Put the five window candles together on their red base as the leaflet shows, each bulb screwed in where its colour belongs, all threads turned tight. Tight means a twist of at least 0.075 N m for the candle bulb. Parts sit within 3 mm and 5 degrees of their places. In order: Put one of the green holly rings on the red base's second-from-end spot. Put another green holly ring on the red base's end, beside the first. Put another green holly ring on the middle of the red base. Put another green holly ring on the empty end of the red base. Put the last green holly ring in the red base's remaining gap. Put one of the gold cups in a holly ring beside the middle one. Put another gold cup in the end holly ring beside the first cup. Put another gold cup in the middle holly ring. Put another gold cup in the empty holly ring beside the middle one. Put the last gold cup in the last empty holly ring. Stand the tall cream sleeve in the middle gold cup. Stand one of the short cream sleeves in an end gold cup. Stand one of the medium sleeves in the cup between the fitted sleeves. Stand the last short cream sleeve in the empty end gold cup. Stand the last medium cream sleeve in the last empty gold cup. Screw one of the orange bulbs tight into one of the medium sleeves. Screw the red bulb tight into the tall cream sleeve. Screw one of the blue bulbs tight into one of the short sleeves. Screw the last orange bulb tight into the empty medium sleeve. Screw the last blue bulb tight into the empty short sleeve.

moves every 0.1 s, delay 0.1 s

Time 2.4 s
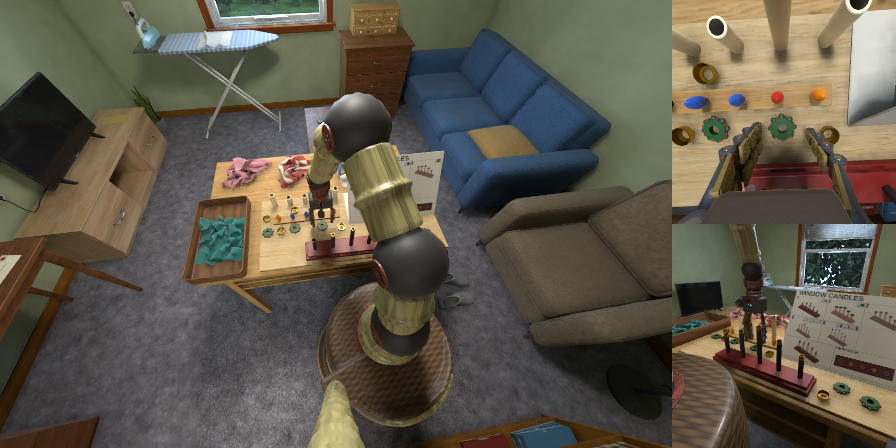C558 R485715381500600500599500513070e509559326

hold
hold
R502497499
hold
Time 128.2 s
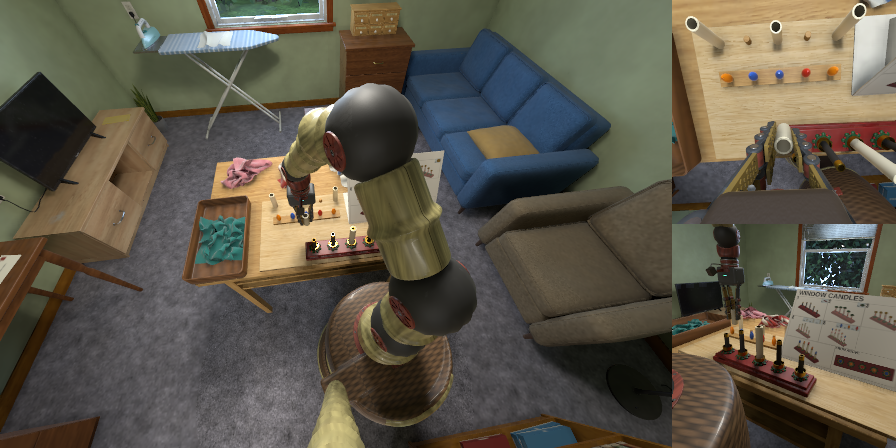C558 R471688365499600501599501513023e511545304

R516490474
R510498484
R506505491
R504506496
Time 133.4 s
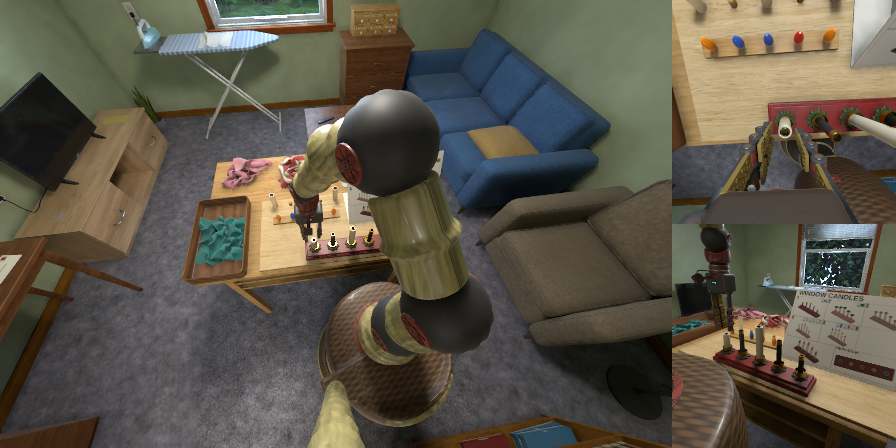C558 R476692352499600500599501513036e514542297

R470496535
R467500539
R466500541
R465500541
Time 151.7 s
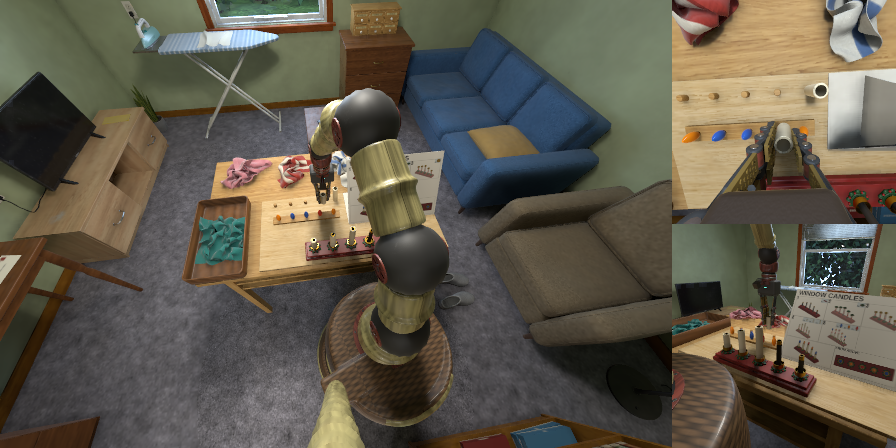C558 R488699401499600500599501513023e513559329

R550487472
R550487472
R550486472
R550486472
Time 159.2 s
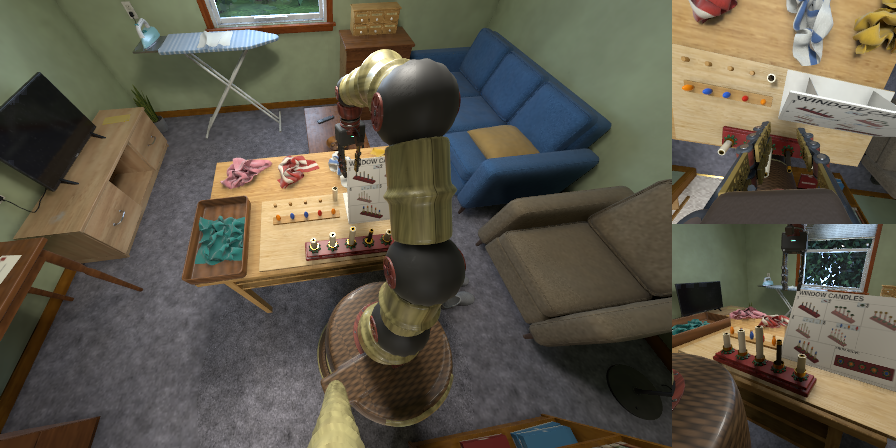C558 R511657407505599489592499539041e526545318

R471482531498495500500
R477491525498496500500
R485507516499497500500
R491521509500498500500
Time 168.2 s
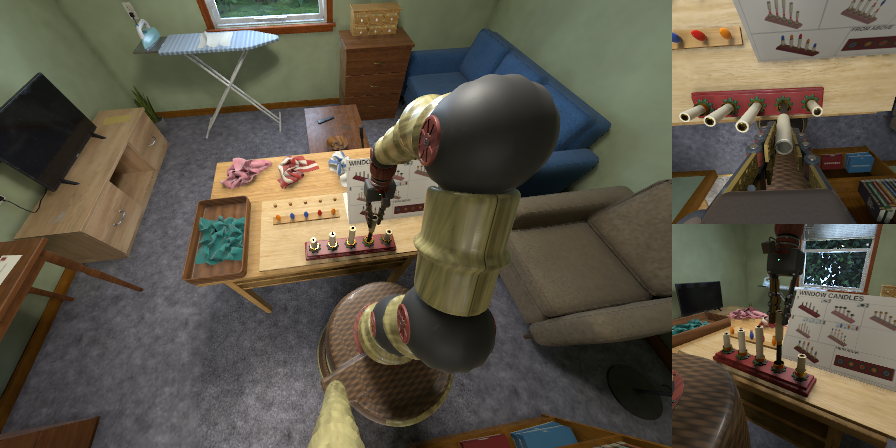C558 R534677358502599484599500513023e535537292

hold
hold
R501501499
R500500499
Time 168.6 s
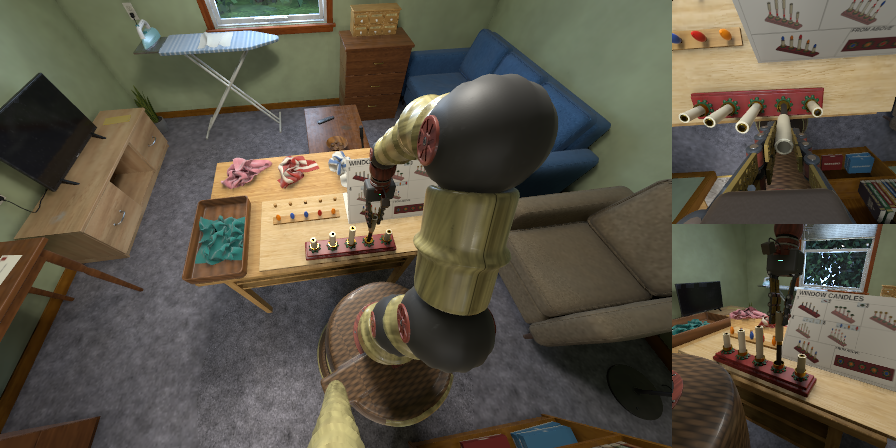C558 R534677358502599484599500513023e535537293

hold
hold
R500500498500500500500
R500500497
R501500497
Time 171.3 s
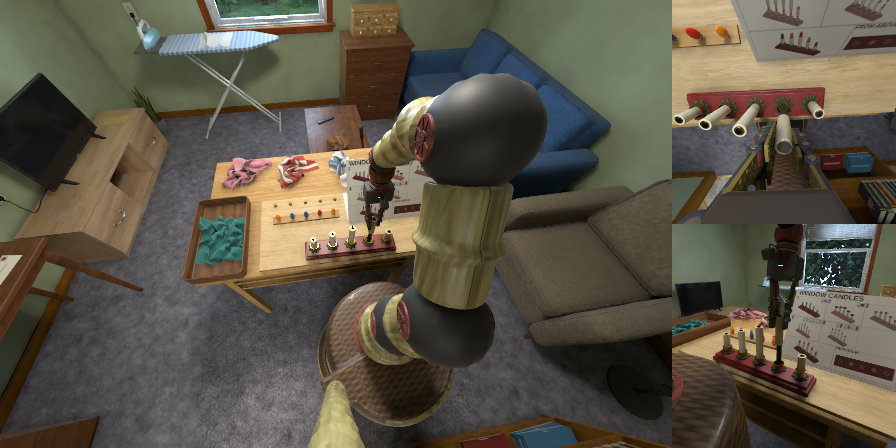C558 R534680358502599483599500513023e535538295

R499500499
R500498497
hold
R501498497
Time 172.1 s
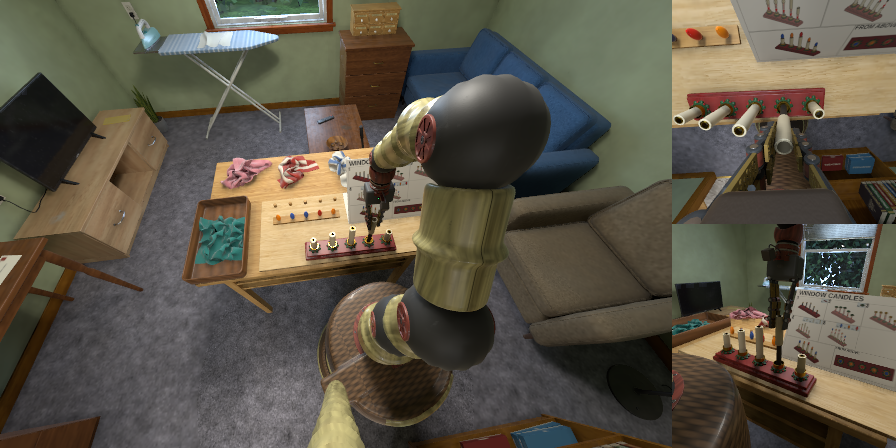C558 R534680358502599484599500513023e535538294

hold
R500499500
R499499500
R499500499
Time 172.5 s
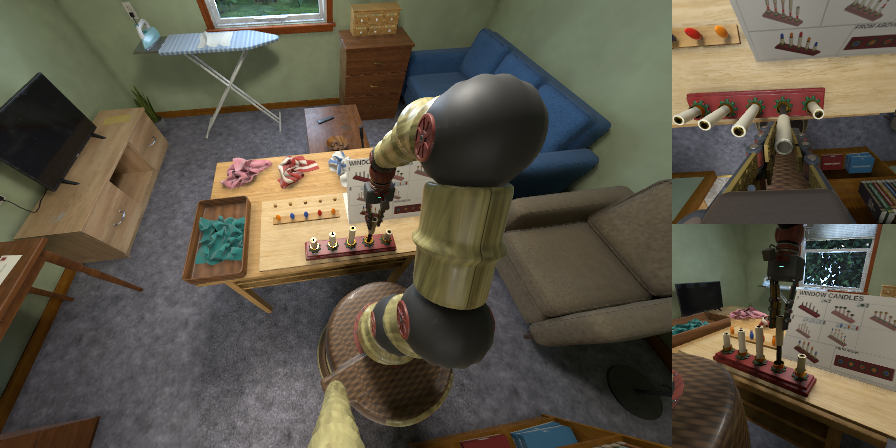C558 R535680358502599483599500513023e535538295

R500501498
hold
hold
hold
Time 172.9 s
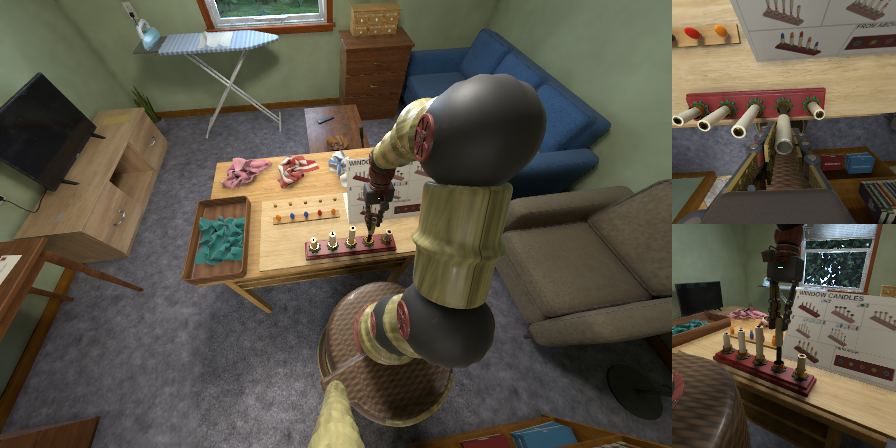C558 R534681358502599484599500513023e535538295

R500510499
R500523499
R500535499
R500537499
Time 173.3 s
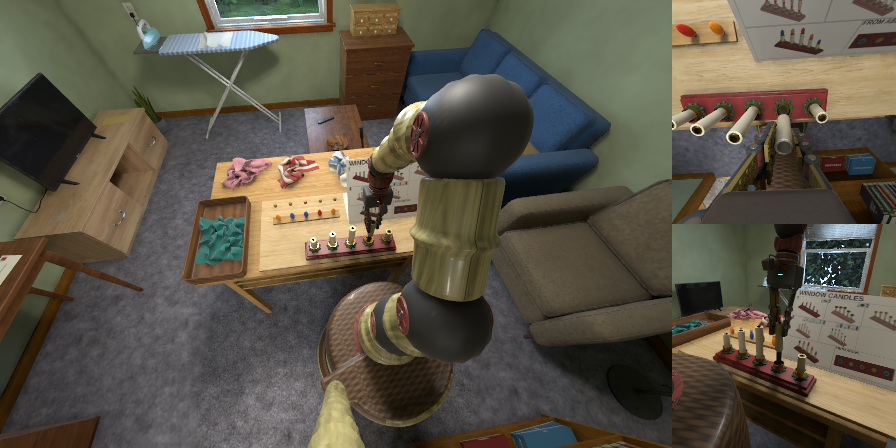C558 R534687358502599483599500513023e535540299

R501532499
R500523499501500500513
R500511499
hold
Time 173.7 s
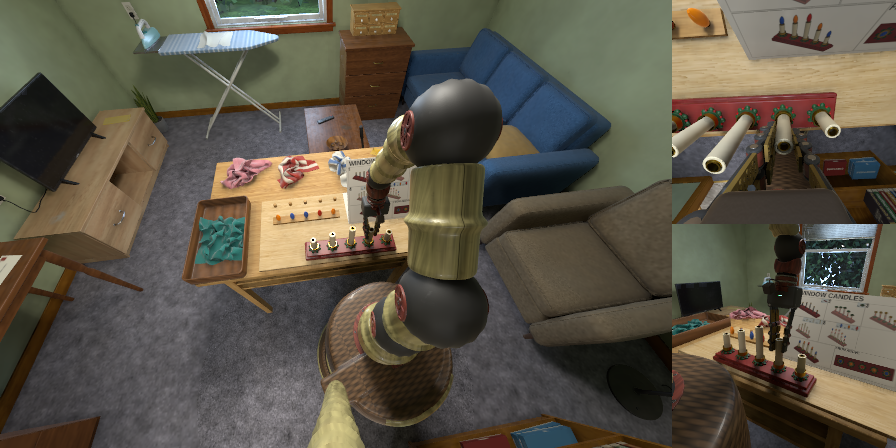C558 R534700357502599484599500513023e535545308

hold
hold
hold
hold
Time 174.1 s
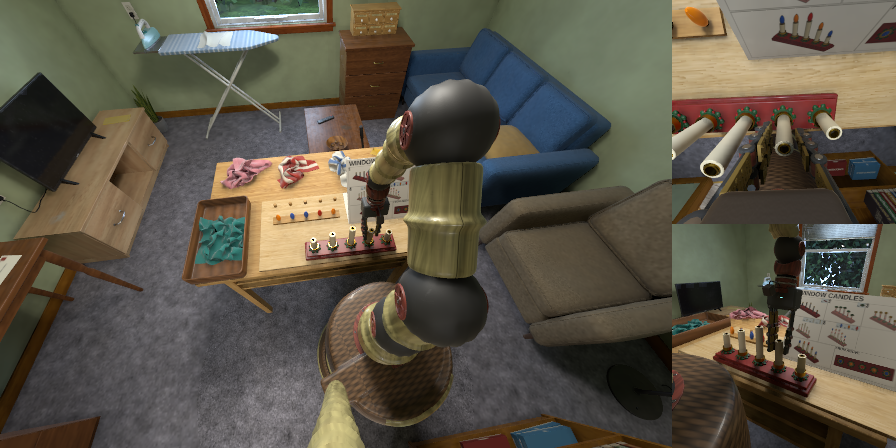C558 R535700358502599484599500513036e535546308

hold
R500486499501496500500
R500474499501492500500
R499463500502487501500
R497462501502483501500
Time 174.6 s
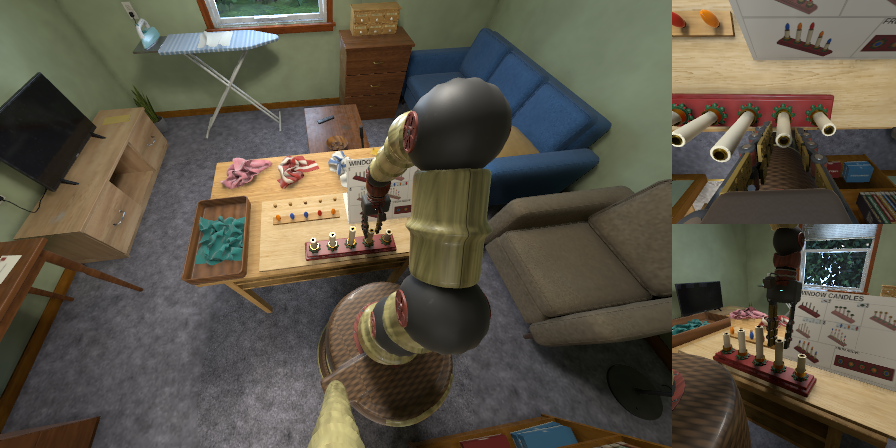C558 R535694357503599485598500520036e535543304

R492466508502480501500
R486475515502480501500
R478485524502480501500
R472492530502481501500
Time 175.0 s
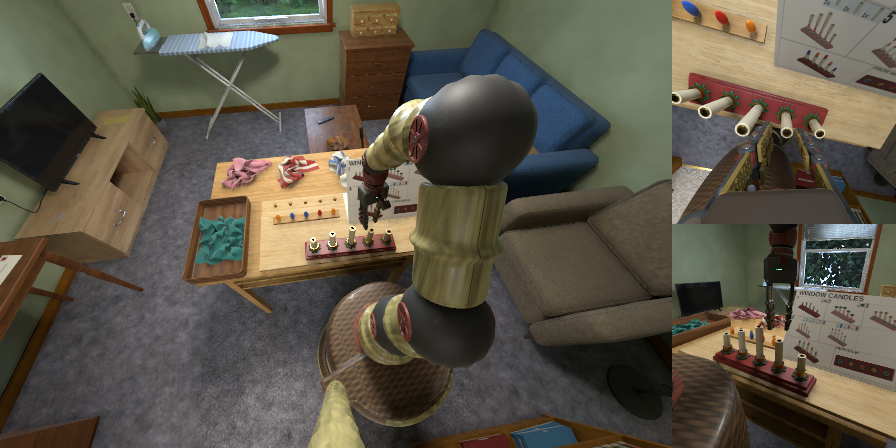C558 R530682362505599490589500545036e533538296

R469497532502481502500
R469500532502480502500
R470506531502480502500
R471512530502481503500
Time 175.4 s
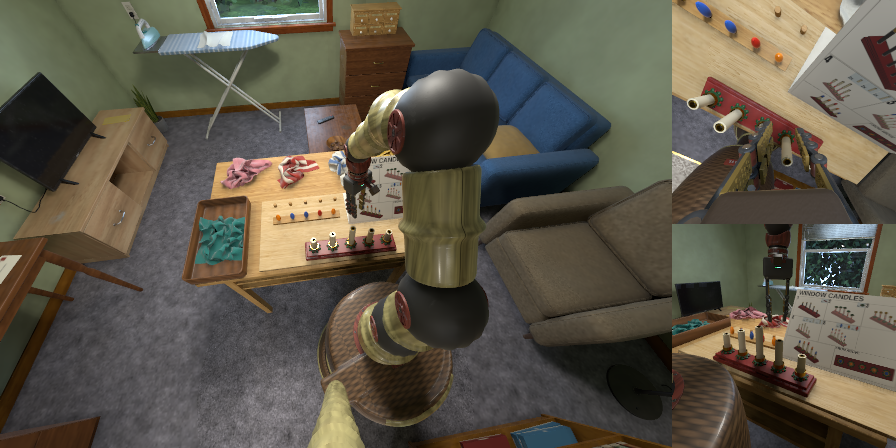C558 R518681375506600493573500568036e529540302

R473519528502481503500
R475524527502480503500
R475527526502480503500
R475528526503481503500
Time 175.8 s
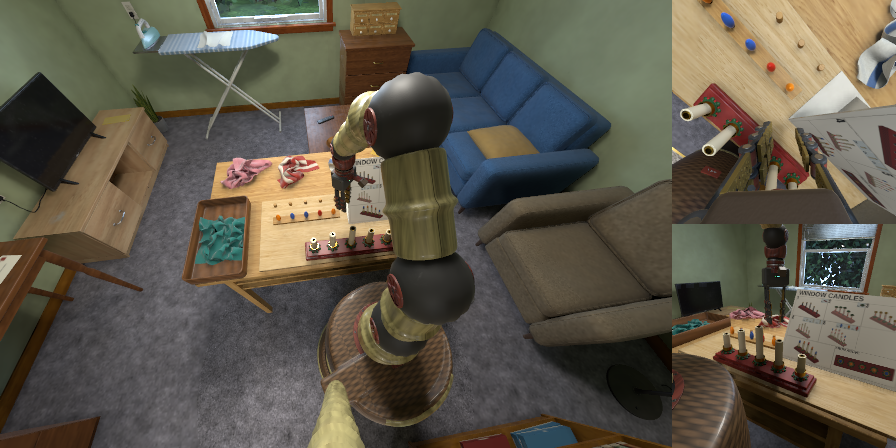C558 R507690387504600496551501586036e524547314

R476526525503482503500
R479525522502483503500
R486521515502486503500
R493518507501490502500
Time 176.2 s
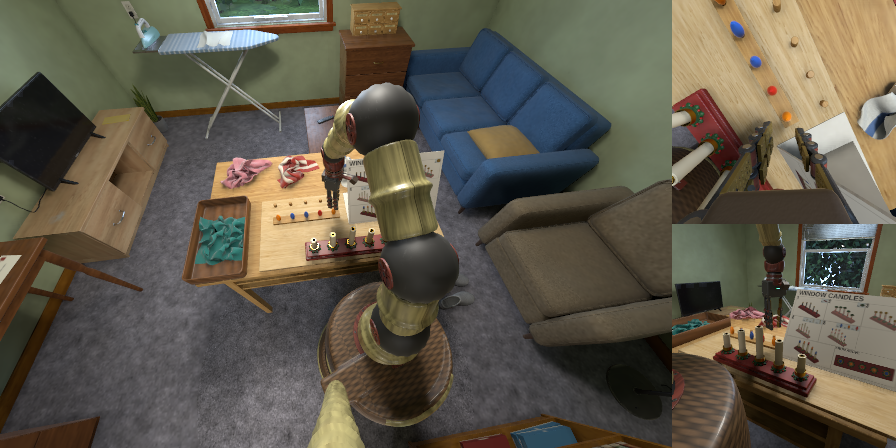C558 R497701396501600498529501596036e518555325

R499509501501495501500
R501503499501498501500
hold
hold
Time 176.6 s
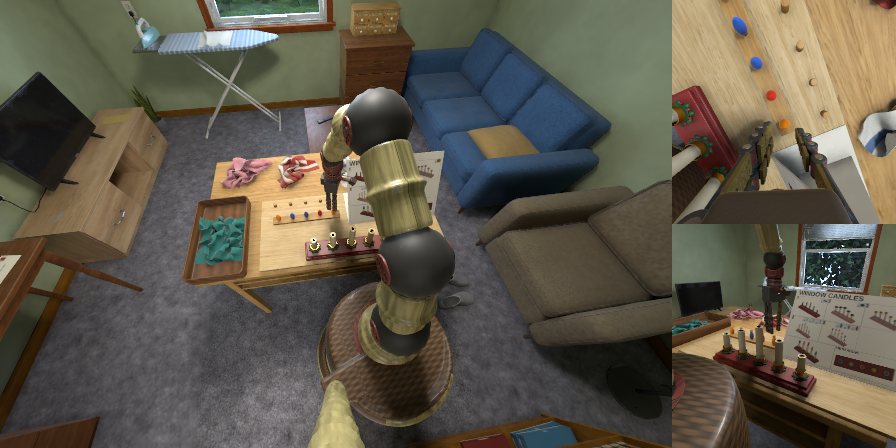C558 R496705397500600499522501598036e517559328

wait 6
R501498499
hold
hold
hold
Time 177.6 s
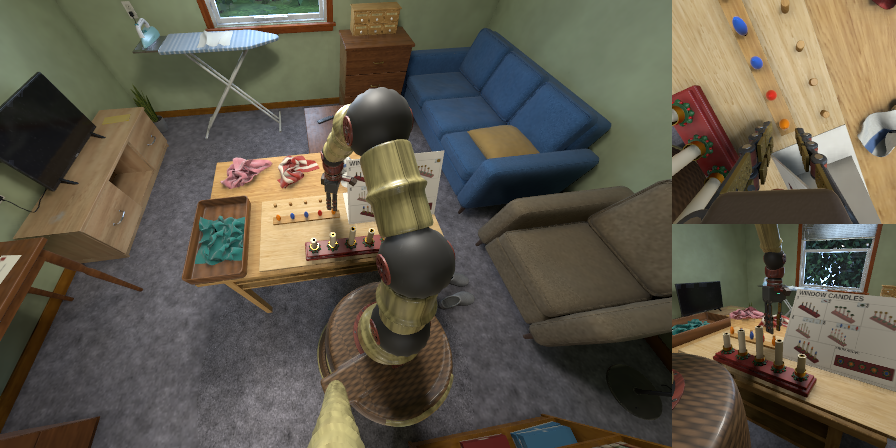C558 R497705397500600499522501598036e517558328

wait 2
R501508500
R501518500
R501527499
R500527500
R500524498
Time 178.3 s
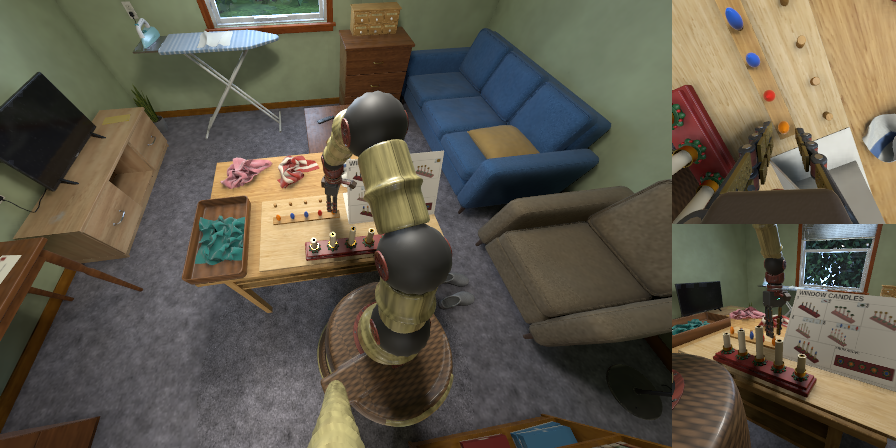C558 R497711398500600499522501598036e516562332

R500518499
R501509499
hold
hold
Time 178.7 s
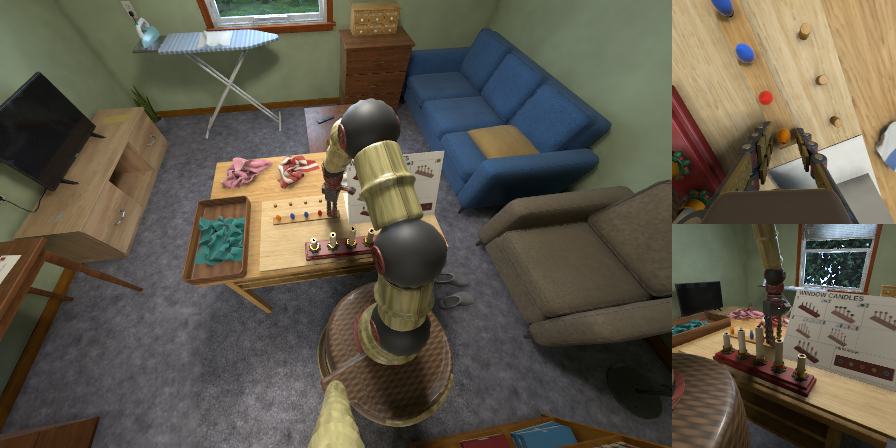C559 R497720397500600499522501598036e515567336

R500498499500500500474
hold
hold
hold
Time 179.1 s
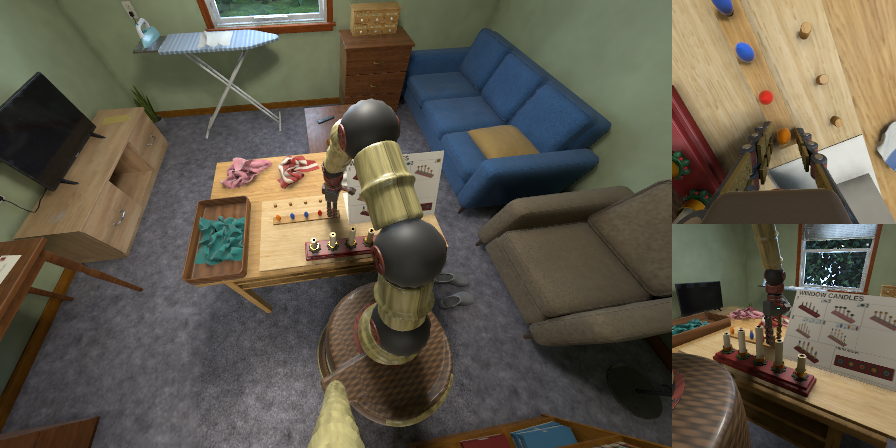C558 R497719398500600499522501598036e515567336

hold
hold
hold
hold
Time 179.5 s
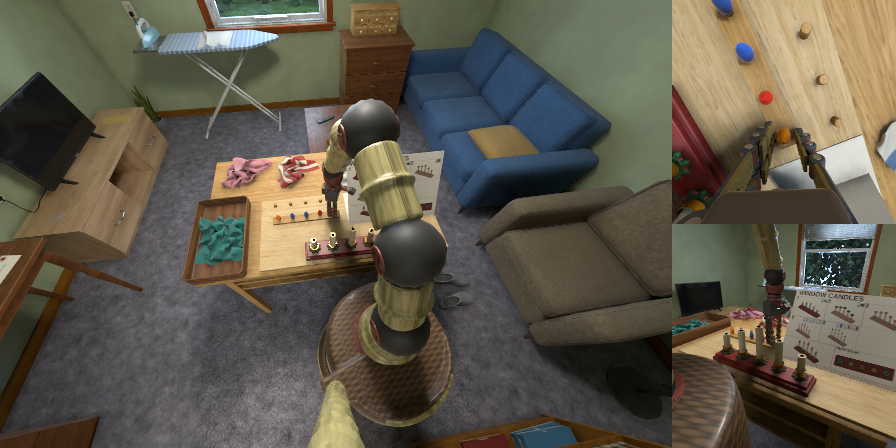C558 R497719398500600499522501598030e515567336

hold
hold
hold
hold
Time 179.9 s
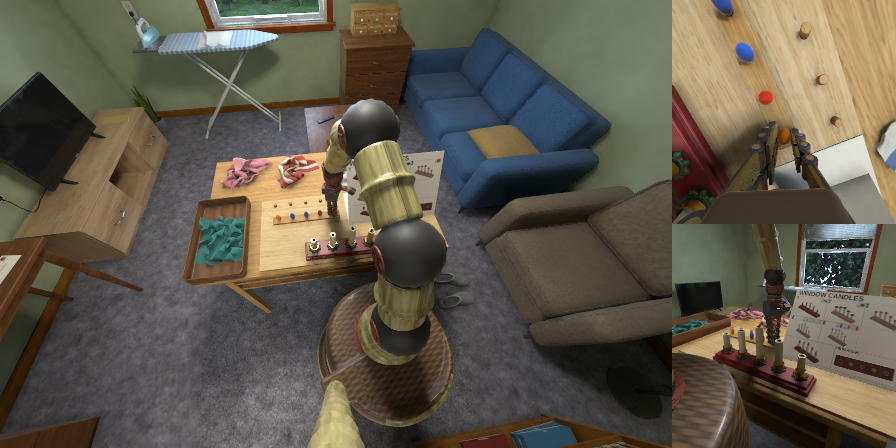C558 R497720398500600499522501598020e515567336

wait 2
R501488499
R501477498
R505467495501495500500
R510466488500489500500
R519467479500480500500
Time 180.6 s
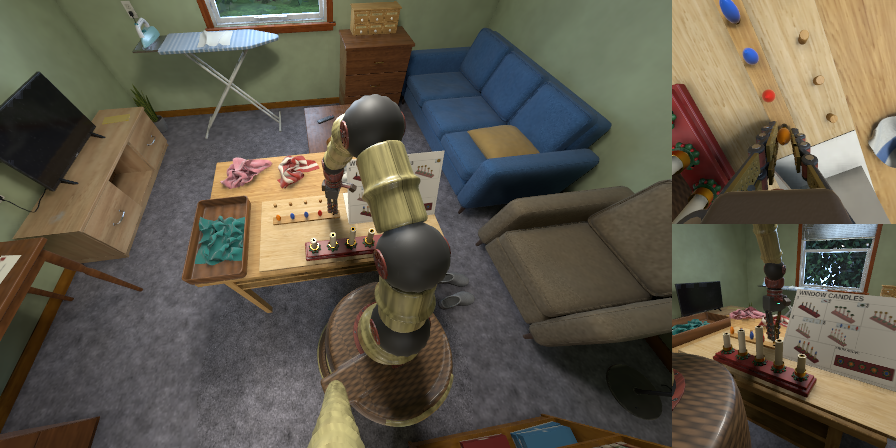C559 R497712397500600500520500598019e517562331

R527468471499472500500
R532468467499467500500
R533468465499465499500
R534468465500464499500
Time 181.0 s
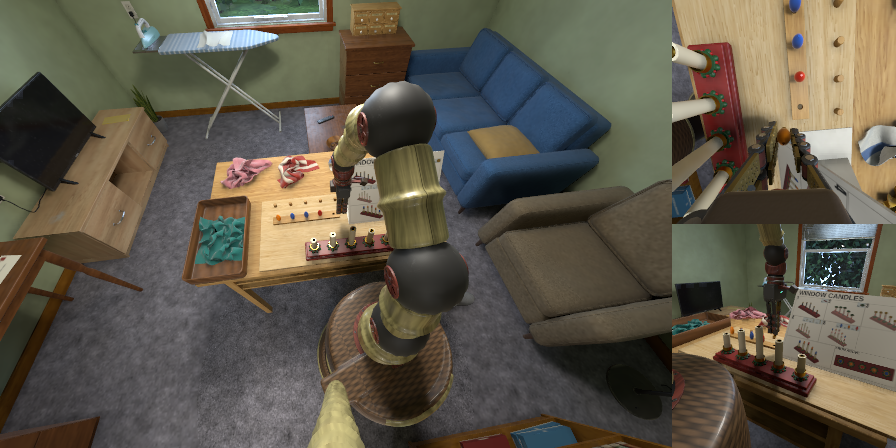C558 R507699387499600500484500599019e523551319

R534468464499464499500
R534467464499464499500
R533467464499464499500
R532469466499465499500
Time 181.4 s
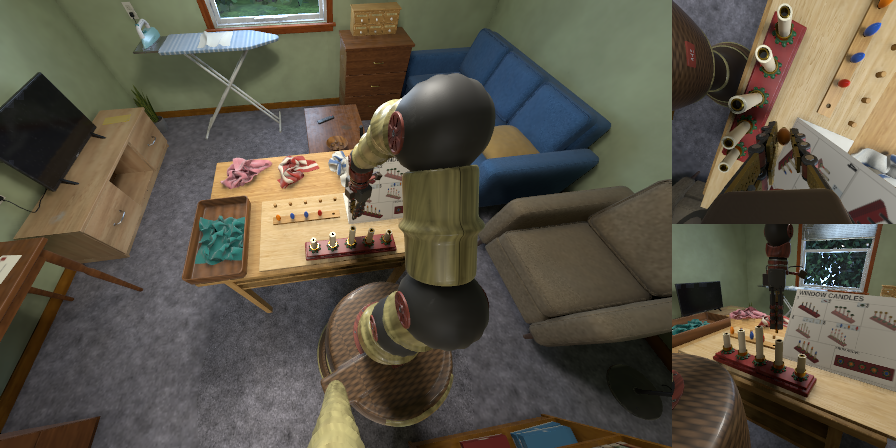C558 R520687373499600500439499579019e531541302

R530471468499468499500
R525477474499473499500
R519483480499478499500
R512495487499483499500
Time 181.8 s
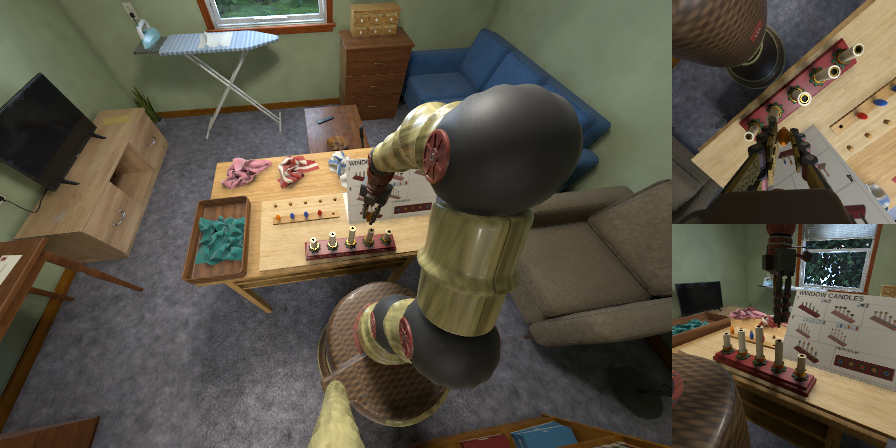C558 R531676361499600500411499545019e535535284

R506503493499487499500
R503505497
R501502499500497500500
hold
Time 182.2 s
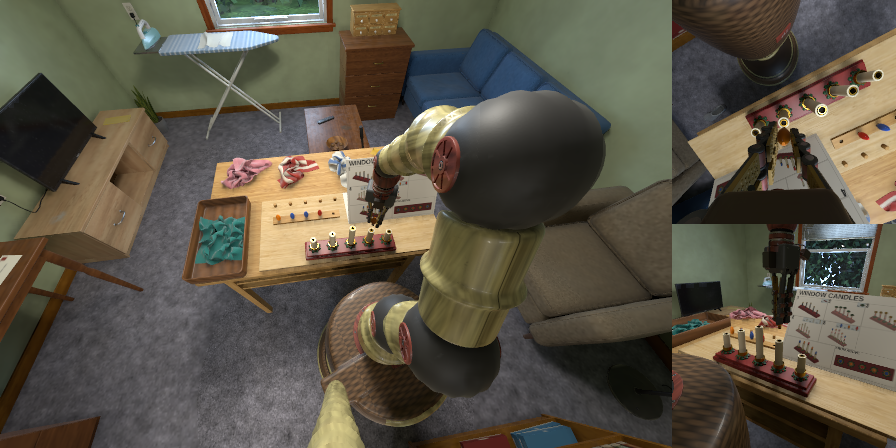C558 R534676358500600499404500527019e536535282

hold
hold
hold
hold
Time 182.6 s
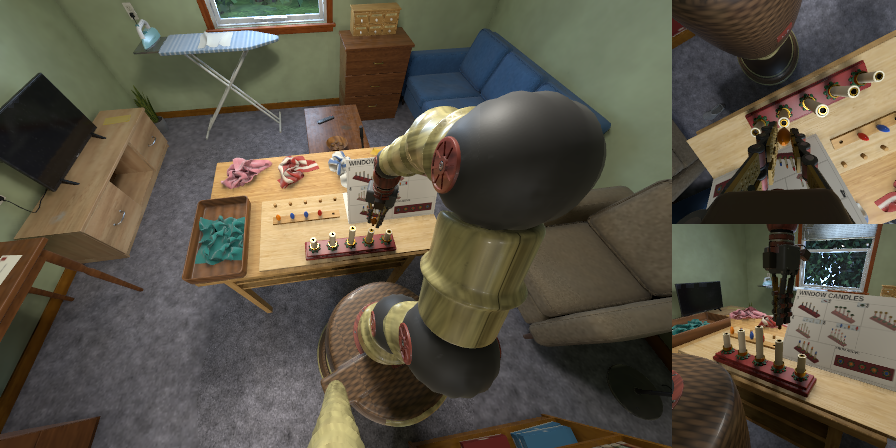C558 R535676358500600499404500527019e536535282

hold
hold
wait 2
R501506499
R500513499
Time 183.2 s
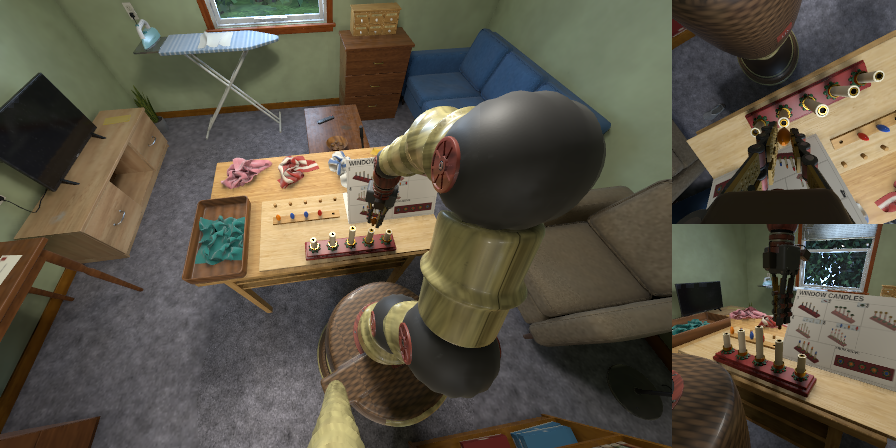C558 R535676358500600499404500527019e536535282

R500518499
R500515500
R500512499
R500508498
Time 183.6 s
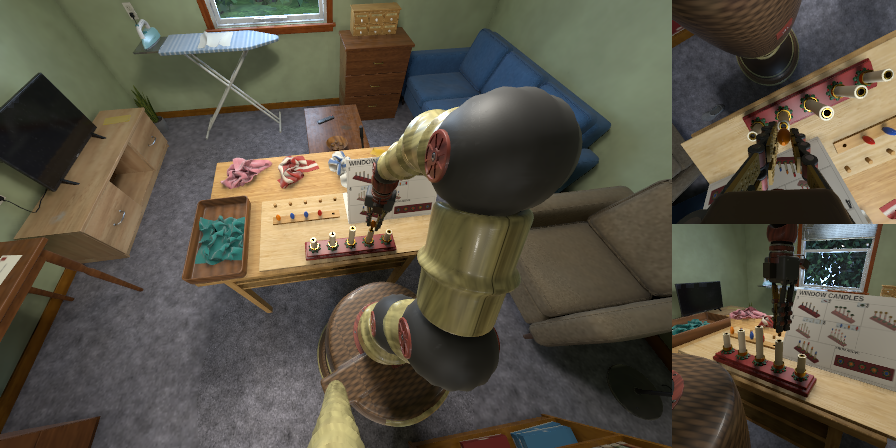C558 R534682358500600499404500527019e536536287

R501506498
R501505499
R500503499
hold
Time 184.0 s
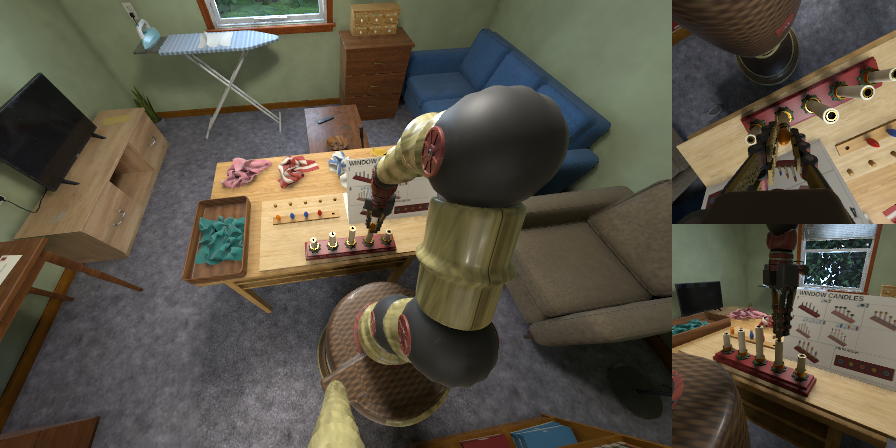C558 R535686358500600499404500527020e536537289

hold
R500500499500523500500
R500500499500546500500
R500500499500558500500
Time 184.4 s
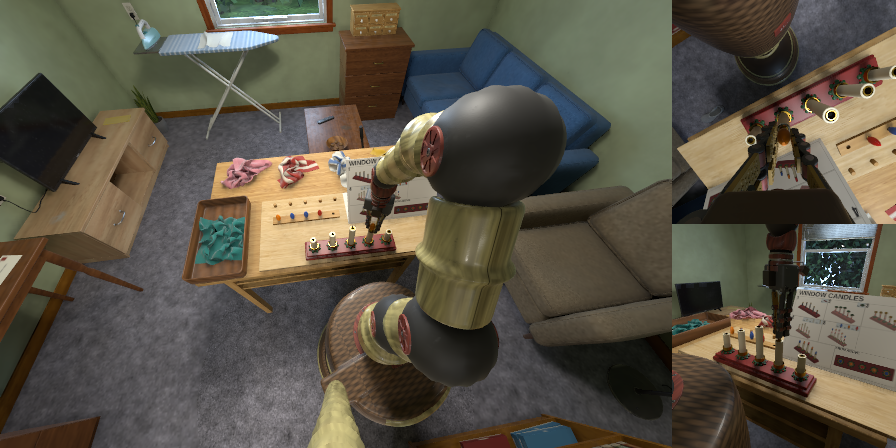C558 R534686358500600499407500536019e535537290

R501500499500559500500
R501500499500559500500
R501500499500559500500
R500500499500559500500
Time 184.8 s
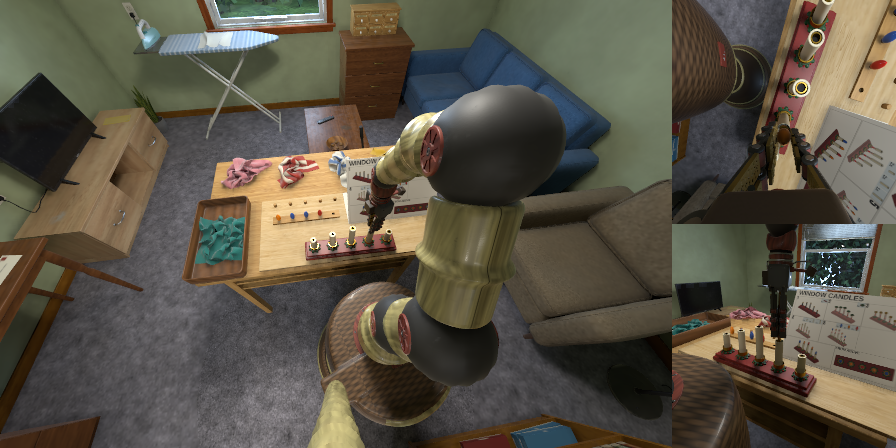C558 R535686358500600499462501593019e536537290

R500500499500559500500
R500500499500560500500
R500500499500560500500
R500500499500559500500
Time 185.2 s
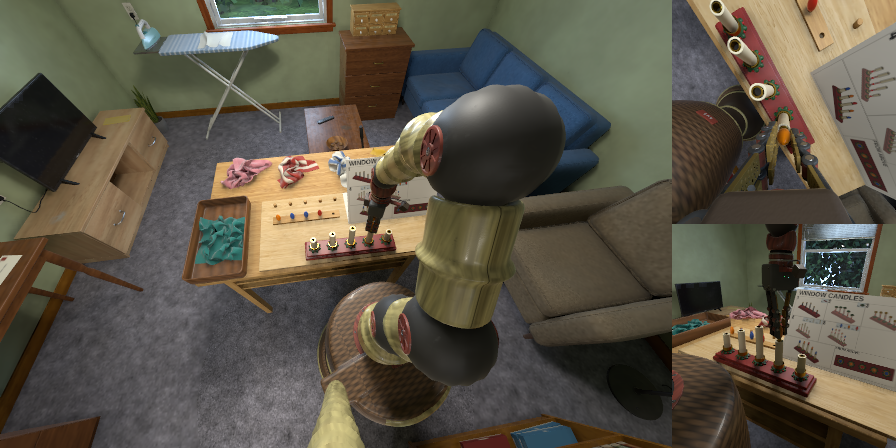C558 R534686358500600499542501591019e535538290

R500500499500559500500
R500500499500559500500
R500500499501560500500
R500500499501560500500
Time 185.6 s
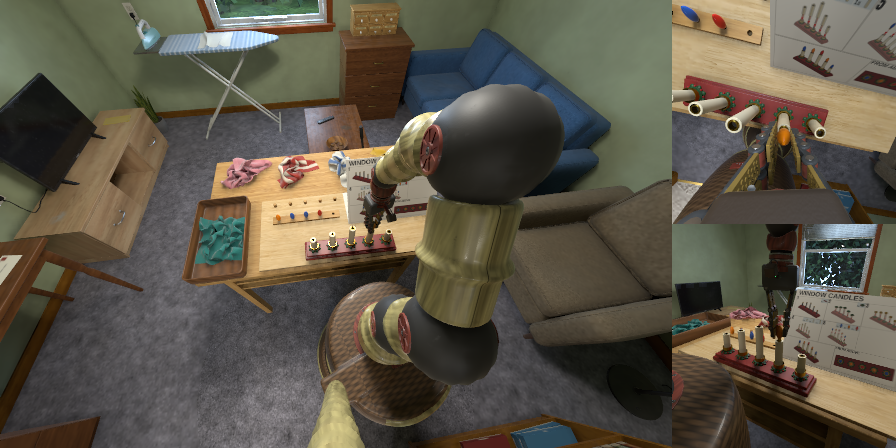C558 R534686358500600499595500531019e535538290

R500500499500559500500
R500500499500559501500
R500500499500559500500
R500500499501560500500
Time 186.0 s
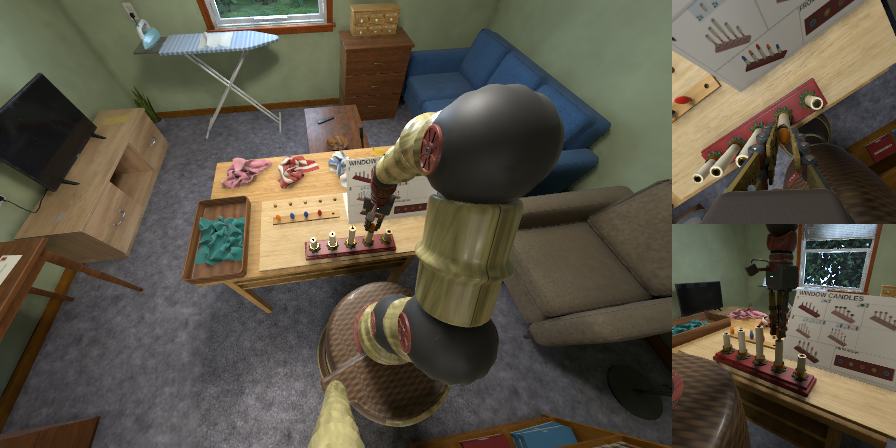C558 R535686358500600499587500451019e535538290

R500500499500560500500
R500500499500560500500
R500500499500559500500
R500500499501559500500
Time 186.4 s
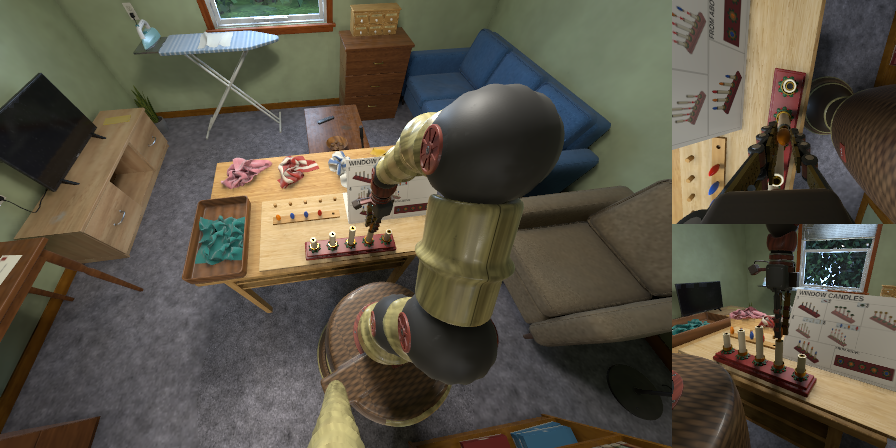C558 R535686358500600499522499402020e535538290

R500500499501559500500
R500500499500559500500
R500500500500559500500
R500500499500559500500
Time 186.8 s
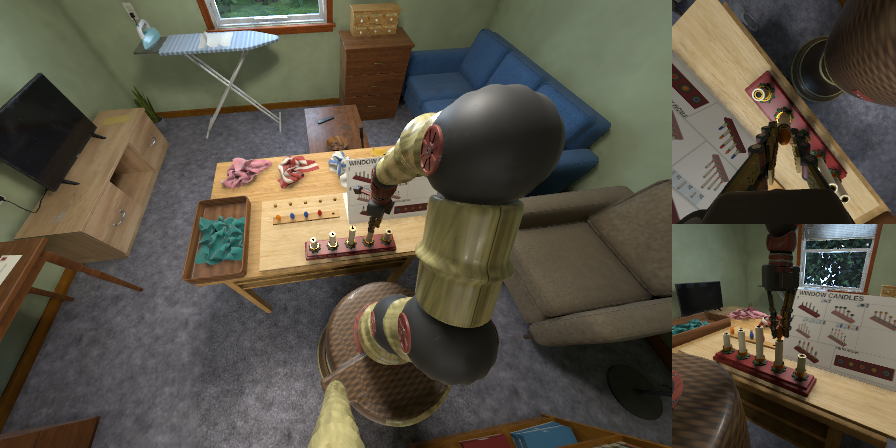C558 R535686358500600499444499417020e535538290

R500500499500556500510
R500499499500537500500
hold
hold
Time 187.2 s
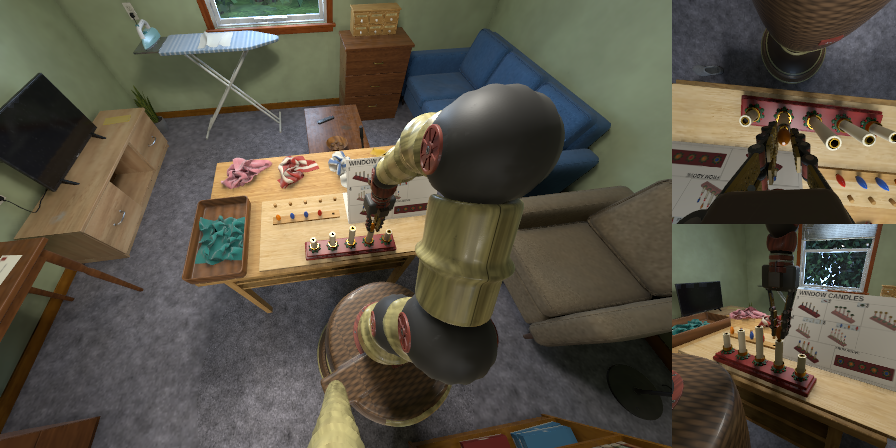C558 R534686358500600499403500475020e535538290

hold
hold
R501499499500496500500
R501499499500477500500
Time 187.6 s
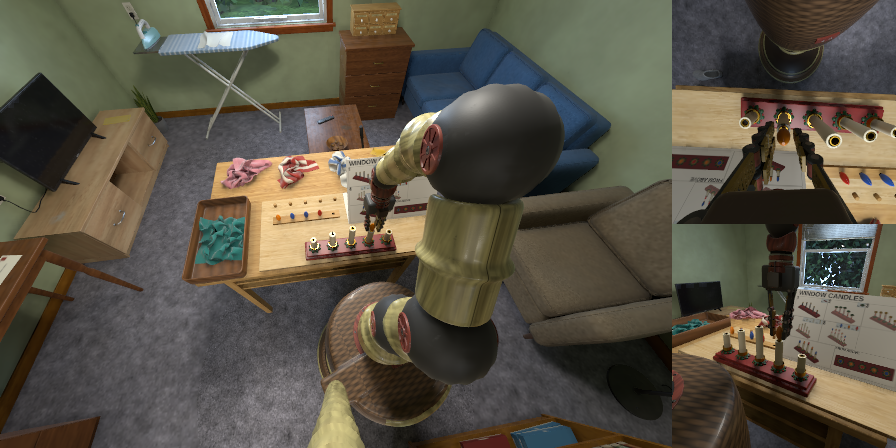C558 R534686357500600499403500476030e536538290

R500499499500456500500
R500498500501444500500
R500498499500441500500
R501498499500440500500
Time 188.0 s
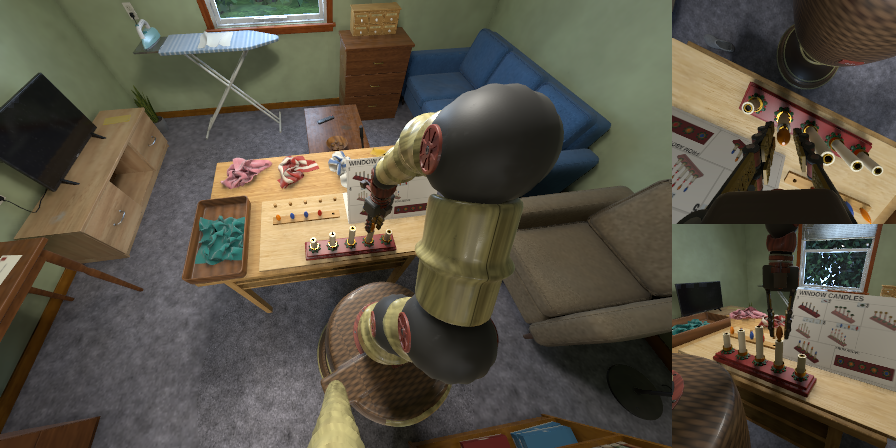C558 R534687358500600499426500432030e535538290

R500499499500440500500
R501499499500441501500
R500499499500441500500
R501498499500441500500
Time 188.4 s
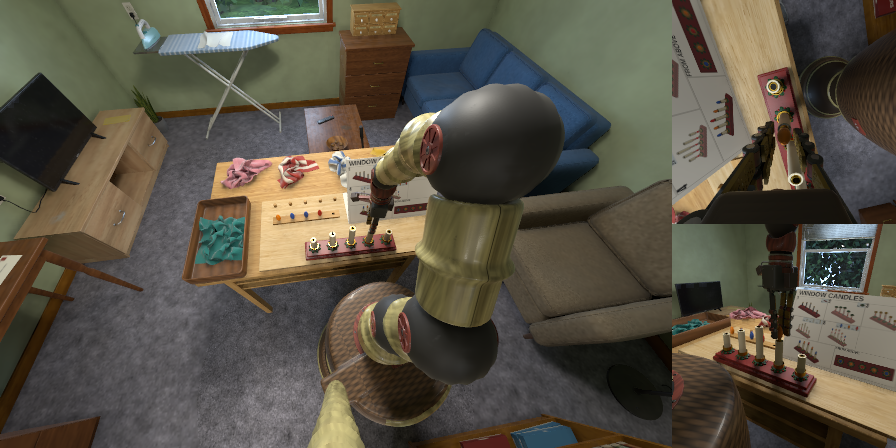C558 R534687357500600499501499400030e536537290

R500498499500441500500
R501498499500441500500
R500499499500441500500
R500499499500441500500
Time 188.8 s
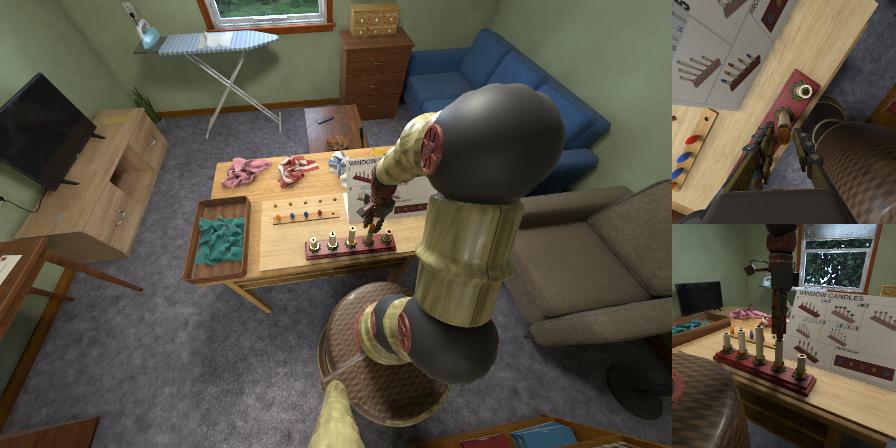C558 R535686358500600499575500433030e536537290

R500499499500440500500
R501498499500440500500
R501498499500441500500
R500498499500441500500
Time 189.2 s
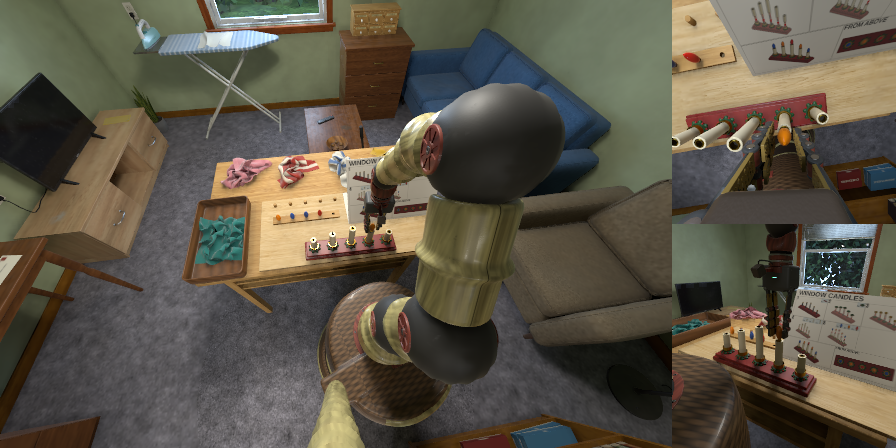C558 R534686357500600499599500511030e536537290

R500499499500441500500
R500499499500441500500
R501499499500441500500
R501498499500441500500
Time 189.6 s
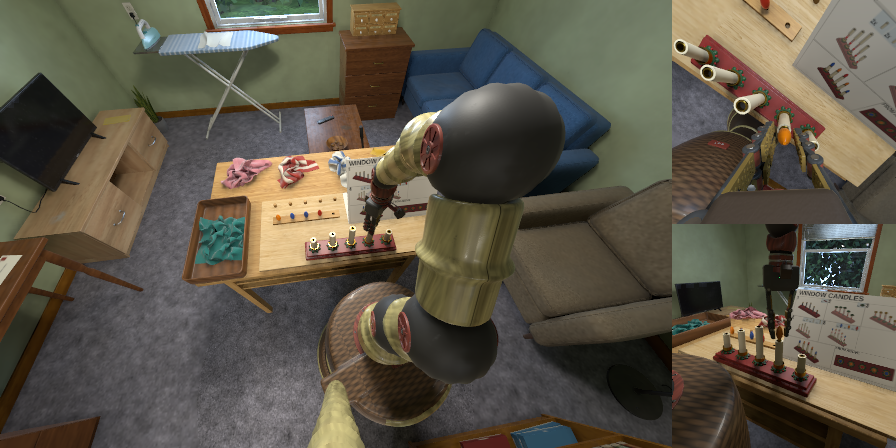C558 R534686357500600499559501581030e536537290

R500498499500440500500
R500498499500440500500
R500499499500445500500
R501499499500464500500
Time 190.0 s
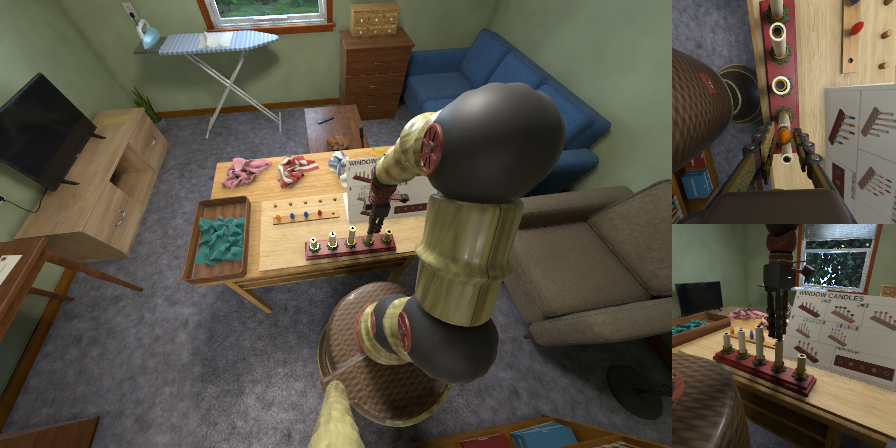C558 R534686357500600499479501598030e535537290

hold
hold
R500498499501500501485
hold
